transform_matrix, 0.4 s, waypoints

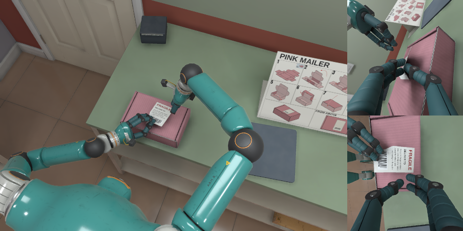R 546 -66 150, -5 24 -97, 100 -1 -6, 4, tips 0 -11 145, 12 10 147, -12 10 146. L 471 7 112, 77 -61 -19, -42 -26 -87, 0, tips 0 5 145, 12 -6 146, -12 -9 146. Base. Camera 14 -275 1232, 41 17 -90, 34 -94 -2
right matrix: 0.028 0.998 -0.051 0.546 0.971 -0.015 0.238 -0.066 0.237 -0.056 -0.970 0.150; gripper: 0.004; thumb: 0.000 -0.011 0.145; index: 0.012 0.010 0.147; middle: -0.012 0.010 0.146
left matrix: -0.482 -0.415 0.771 0.471 -0.750 -0.259 -0.608 0.007 0.452 -0.872 -0.187 0.112; gripper: 0.000; thumb: 0.000 0.005 0.145; index: 0.012 -0.006 0.146; middle: -0.012 -0.009 0.146
base: 0.000 0.000 0.000

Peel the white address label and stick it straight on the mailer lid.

right matrix: 0.020 0.993 -0.116 0.546 1.000 -0.018 0.021 -0.021 0.019 -0.116 -0.993 0.115; thumb: 0.000 -0.011 0.146; index: 0.012 0.009 0.146; middle: -0.012 0.010 0.147
left matrix: -0.483 -0.416 0.771 0.471 -0.750 -0.259 -0.609 0.007 0.453 -0.872 -0.187 0.112; thumb: 0.000 0.002 0.143; index: 0.012 -0.002 0.145; middle: -0.012 -0.005 0.145
